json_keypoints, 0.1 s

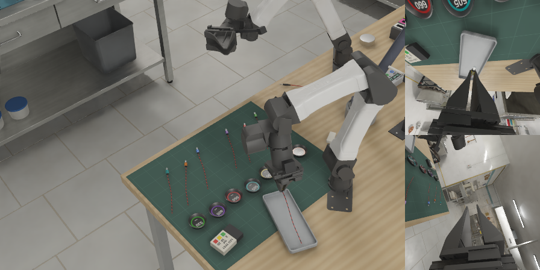R 438 -2 234, 15 98 12, 9 -13 99, 18. L 224 408 85, -19 35 -92, -88 -48 0, 7. Camera 174 1336 1187, 19 -69 -69, -98 -20 -7
{"right": {"points": [420.0, -119.7, 219.5, 436.1, 0.6, 215.2, 439.4, -4.5, 252.7]}, "left": {"points": [246.9, 366.6, 195.3, 212.6, 401.6, 84.9, 236.2, 414.5, 85.0]}}

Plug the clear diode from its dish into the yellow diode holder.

{"left": {"points": [250.7, 357.3, 166.4, 218.1, 392.8, 55.9, 238.9, 404.3, 56.0]}}
